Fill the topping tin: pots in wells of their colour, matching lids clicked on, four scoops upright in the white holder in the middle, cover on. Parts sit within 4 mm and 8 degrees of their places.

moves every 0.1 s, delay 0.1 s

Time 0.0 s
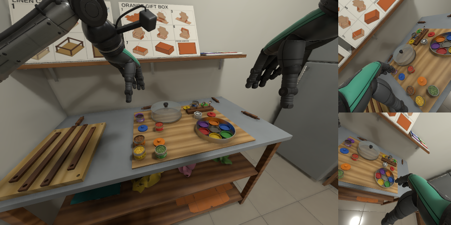C529 R552520310500600499510501599096t515488623i521606624m504606625r487607622l472604602e614510245 L473529341500600500489500401096t515512623i521394624m504394625r487393622l472396602e402523284

hold
R500504501e500509507 L500504501e503511506
R500512502499500500500e500527518 L500513502499500500500e508530514
R500523503e499543527 L500524503e512548520
R500528504e499547527 L501529503e512552521
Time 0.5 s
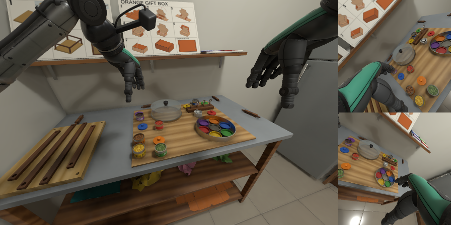C529 R552521309500600499510501599096t515488623i521606624m504606625r487607622l472604602e614511247 L473530341500600500489500401096t515512623i521394624m504394625r487393622l472396602e403525285

R500526502e498545524 L500527502e513550520
R500522498e497542524 L500522498500500501500e515547520
R500513496e495535523 L500512496e514535518
R499503496501500500500e494522518 L500502496501500500500e508517511
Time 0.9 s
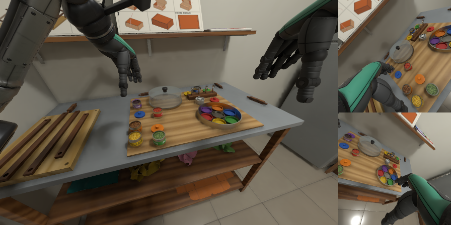C533 R551518303500600499510501599096t515488623i521606624m504606625r487607622l472604602e613517250 L472527334500600500489500401096t515512623i521394624m504394625r487393622l472396602e407533286

R500498497e496510510 L500497497501500500500e502503504
hold
R500500498
hold
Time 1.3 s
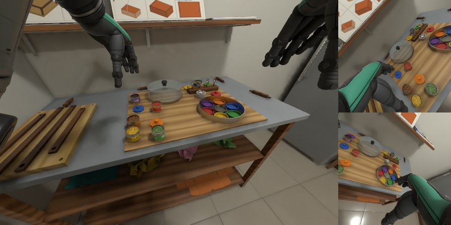C534 R551513300500600500510500599096t515488623i521606624m504606625r487607622l472604602e611518253 L472522331500600501489501401096t515512623i521394624m504394625r487393622l472396602e409532287

hold
B502497502
B506490505
B510482509
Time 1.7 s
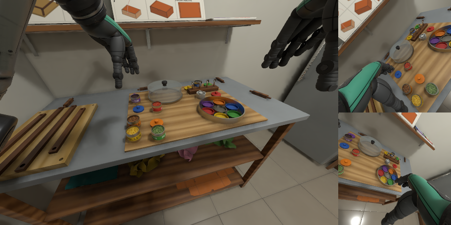C534 R551513300500600499510500599096t515488623i521606624m504606625r487607622l472604602e612519253 L472523331500600501489501401096t515512623i521394624m504394625r487393622l472396602e410532287

R503501501 B515473514
B520466518
L501500501 B525459522
B528453525
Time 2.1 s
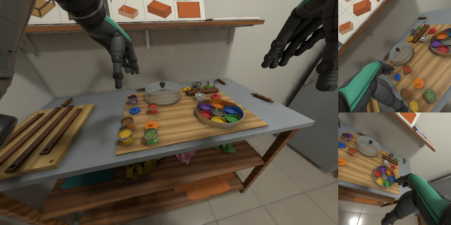C534 R551513300500600499510501599096t515488623i521606624m504606625r487607622l472604602e611518253 L472523331500600501489501401096t515512623i521394624m504394625r487393622l472396602e409532287

B531447528
B533443530
B536441532
B537439533
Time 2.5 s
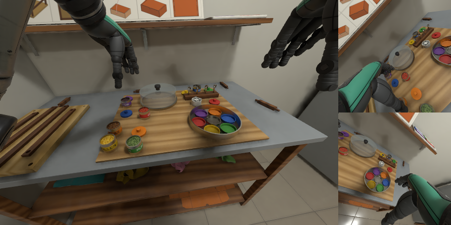C534 R551514300500600499510501599096t515488623i521606624m504606625r487607622l472604602e608518250 L471523331500600501489501401096t515512623i521394624m504394625r487393622l472396602e407532287

B537438533
B537438533
B536440532
B534443530
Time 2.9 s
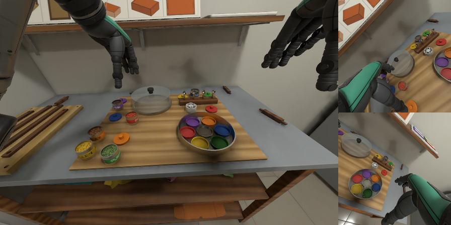C534 R551514300500600499510501599096t515488623i521606624m504606625r487607622l472604602e608518250 L471523331500600501489501401096t515512623i521394624m504394625r487393622l472396602e407532286

B531447528
B528452525
B524458522
B520466518
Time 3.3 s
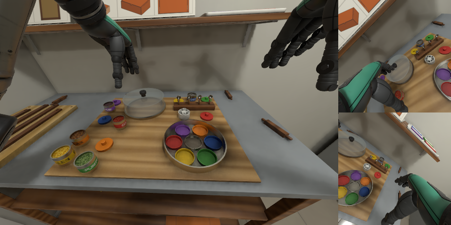C534 R551514300500600499510501599096t515488623i521606624m504606625r487607622l472604602e609518251 L471523331499600500489500401096t515512623i521394624m504394625r487393622l472396602e407532286

B516473514
B511481510
B506489506
hold
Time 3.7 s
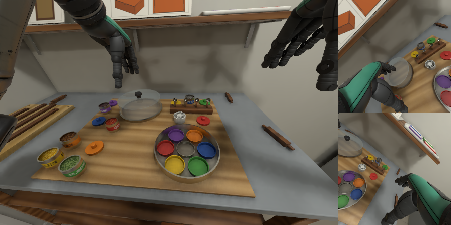C534 R551514300500600499510501599096t515488623i521606624m504606625r487607622l472604602e610518253 L471523331499600500489500401096t515512623i521394624m504394625r487393622l472396602e408532286

hold
hold
hold
hold
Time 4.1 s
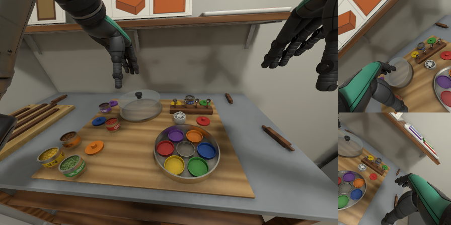C534 R551514300500600499510501599096t515488623i521606624m504606625r487607622l472604602e611518253 L471523331500600501489500401096t515512623i521394624m504394625r487393622l472396602e409532287

hold
hold
hold
Lr500502500
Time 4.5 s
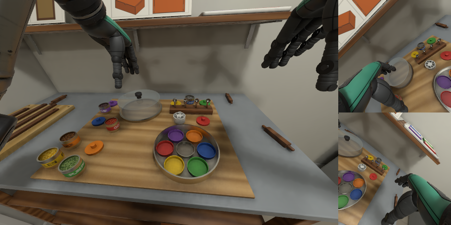C534 R551514300500600499510501599096t515488623i521606624m504606625r487607622l472604602e611518253 L471523331500600500489500401096t515512623i521394624m504394625r487393622l472396602e409532287

Li501500500m501500500r500520501l501508504
Li502500500r501551487l503537506
Li502500500m502500500r502562458l507561486
Lr502542447l506553460
Lr502515462l505527456
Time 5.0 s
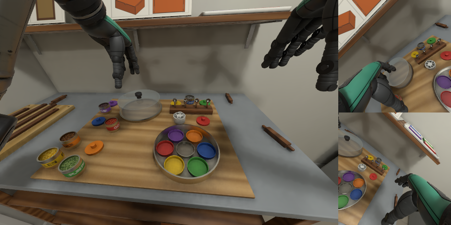C534 R551514300500600499510501599096t515488623i521606624m504606625r487607622l472604602e611518253 L471523331500600500489500401096t515512623i523395624m505394625r488445607l474435607e409532287

Ll501504474
Ll500500491
Lr500500498
Rr500499500 Lr500500498l500500498
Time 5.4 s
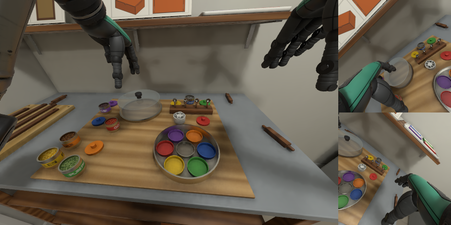C534 R551514300500600499510501599096t515488623i521606624m504606625r487607622l472604602e611518253 L471523331500600500489500401096t515512623i523394624m506394625r490460569l479461563e409532287

Ri501500500m501500500r500480501l501492504 Lr500500498l500500498
Ri502500500m502500500r501448487l503463506
Ri502500500r502437457l507439486 Ll500500498
Rr502458447l506447460
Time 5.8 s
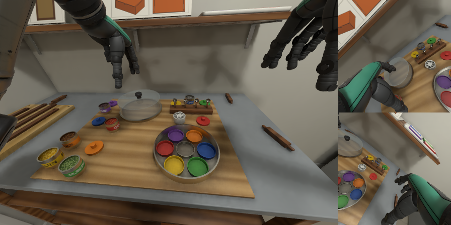C534 R551514300500600499510501599096t515488623i523605624m506606625r488554607l474565607e611518253 L471523331500600500489500401096t515512623i523394624m506394625r490460567l479462561e409532287

Rr502486461l505473456 Lr500499499
Rr501499487l501496474
Rr500500498l500500491
Rr500500498
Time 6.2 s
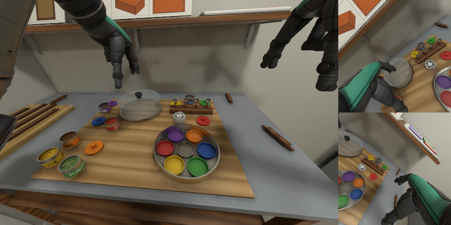C534 R551514300500600499510501599096t515488623i523606624m506606625r490540569l479539564e611518253 L471523331500600500489500401096t515512623i523394624m506394625r490460566l479461560e409532287

Rr500501497l500500498 L498501499500501500500
Rr500500498l500500498 L494503499500503501500e491501495
Rr500500498 L488507498501506501500e481501489
Rr500500499l500500498 L482511496501509501500e472501482
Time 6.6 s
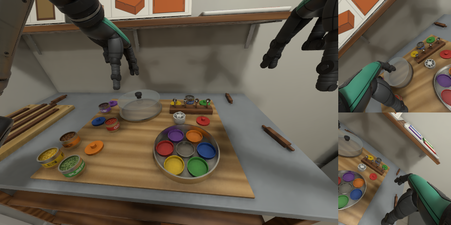C534 R551514300500600499510501599096t515488623i523606624m506606625r490540567l479538561e611518253 L469524331499600501485501401096t515512623i523394624m506394625r490459566l479461560e405533285

L478516493501511501500e466502475
L476518489500512501500e463501469
L476521485500513501500e462501464
L477521483499513500500e464500461
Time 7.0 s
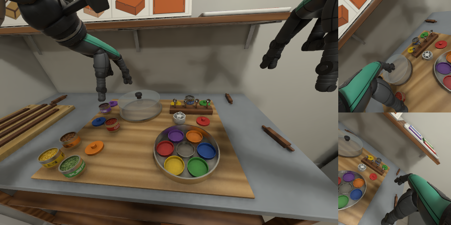C534 R551514300500600499510501599096t515488623i523606624m506606625r490540566l478539560e611519253 L461531328497600502471501404096t515512623i523394624m506394625r490459566l479461560e394533277

L480520482499512499500e469498460
L483517481499510498500e474500462
L487515482499508498500e480498466
L491512487499506498500
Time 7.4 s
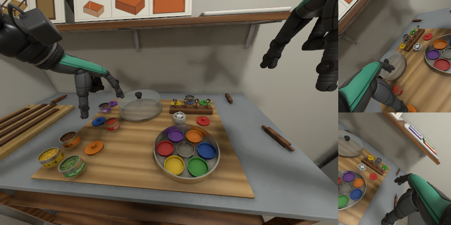C534 R551514300500600499510501599096t515488623i523606624m506606625r490540566l478539560e611519253 L452540319499600501454500411096t515512623i523394624m506394625r490459566l479461560e379533257

L495506492
L498503496499501499500
hold
hold
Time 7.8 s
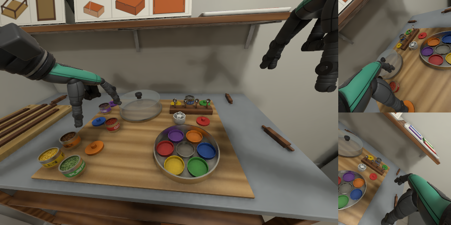C534 R551514300500600499510501599096t515488623i523606624m506606625r490540566l478539560e611519253 L451542317500600500452500412096t515512623i523394624m506394625r490459566l479461560e377533253

R494506506500497500500t500502501i501495501m500498500e500500500 L495504495500502500500t500498501i501505501m500502500
R488514513500494500500t500507501i501489501m500492500e501500499 L489509489500504500500t500493501i501511501m500508500
R480523522500490500500t500511501i500486501m500488500e501499499 L482515482500507500500t500489501i500514501m500512500
R475529528500487500500t500513501i500488500m500488500e498505505 L477519477500509500500t500487501i500512500m500512500
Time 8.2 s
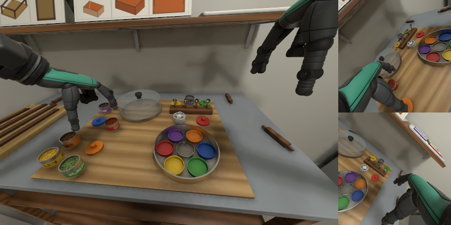C534 R547519305500600499502501600087t515495624i524594626m506599625r490540566l478539560e611518253 L447545313500600500447500415087t515505624i524405626m506401625r490459566l479461560e373533244

R472533531501485500500t500512500i500491500m500488500e493512513 L474523472500511500500t500488500i500510500m500512500
R470535533501485500500t500506500i500496500m500494500e490515517 L473524471500511500500t500489500i500504500m500511500
R470536533501485501500t500505500i500497500m500495500 L473523472500511500500t500495500i500504500m500505500
R470536534501484501500t500504500m500498500 L476521475500510500500i500501500m501500500
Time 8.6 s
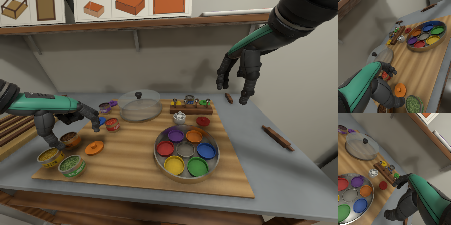C534 R535533319501600499481501598067t515505624i524586626m506588625r490540566l478539560e607523260 L436556302500600500434500425063t515492624i524414626m506415625r490459566l479461560e370529219

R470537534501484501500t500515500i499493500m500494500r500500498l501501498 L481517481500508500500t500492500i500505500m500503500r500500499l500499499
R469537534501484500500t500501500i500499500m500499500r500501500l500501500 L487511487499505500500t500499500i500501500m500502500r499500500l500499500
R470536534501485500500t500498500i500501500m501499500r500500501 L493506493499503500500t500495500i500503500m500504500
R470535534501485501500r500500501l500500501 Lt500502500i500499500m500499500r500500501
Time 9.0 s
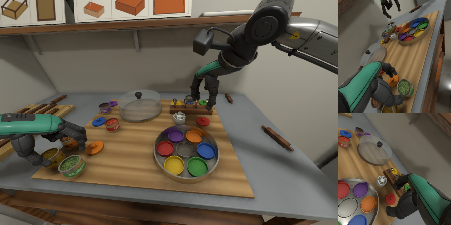C534 R523548333501600499459501591059t515511625i523584626m506585625r490541566l478539559e599530268 L430561296500600500428500430057t515489625i524417626m506416625r490459566l478461560e372527208

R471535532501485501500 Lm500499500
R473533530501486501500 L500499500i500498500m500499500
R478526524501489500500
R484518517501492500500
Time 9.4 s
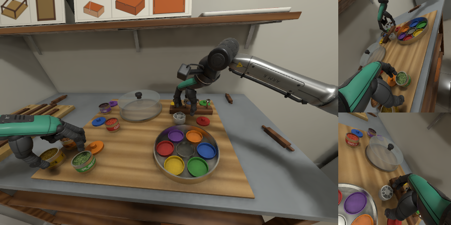C534 R512561345500600499443501582062t515508625i524585626m507585625r490540566l479539560e589536275 L430561296500600500428500431059t515490625i524416626m506416625r490459566l478460560e372527208

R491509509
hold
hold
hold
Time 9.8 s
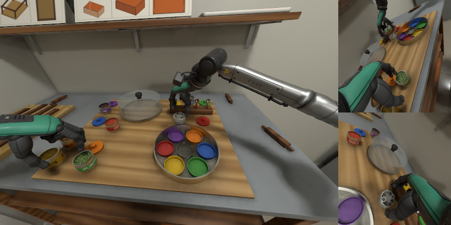C534 R510564348500600500440500580062t515508625i524585626m507585625r490540566l479539560e586537276 L430561296500600500428500431059t515490625i524416626m506416625r490459566l478460560e372527208

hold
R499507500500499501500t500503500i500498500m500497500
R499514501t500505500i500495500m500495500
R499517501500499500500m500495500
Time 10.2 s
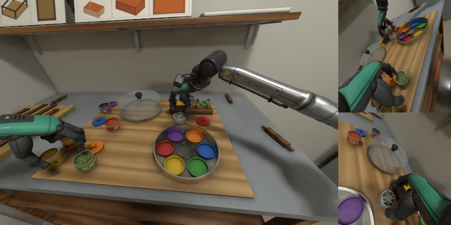C534 R509567348500600500439500579057t515511625i524583626m507583625r490540566l479539560e587539276 L430561296500600500428500431059t515490625i524416626m506416625r490459566l478460560e372527208

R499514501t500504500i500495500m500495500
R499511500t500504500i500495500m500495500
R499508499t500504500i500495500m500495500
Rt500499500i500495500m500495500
